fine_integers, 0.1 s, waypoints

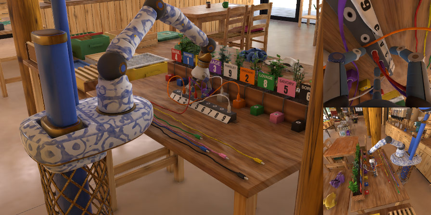R 551 98 881, -15 20 -97, -56 79 25, 65, tips 0 -38 145, 36 21 146, -36 21 146. Base. Camera -537 -1203 1505, 52 77 -38, 82 -57 -4
55059,9789,88120,9225,-28984,-3688,6454,0,-3808,14523,3582,2062,14617,-3587,2066,14611,0,0,0

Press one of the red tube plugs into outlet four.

55157,9619,88189,9211,-29019,-3725,6893,0,-4701,14724,3650,2100,14633,-3652,2095,14627,-69,-60,-11
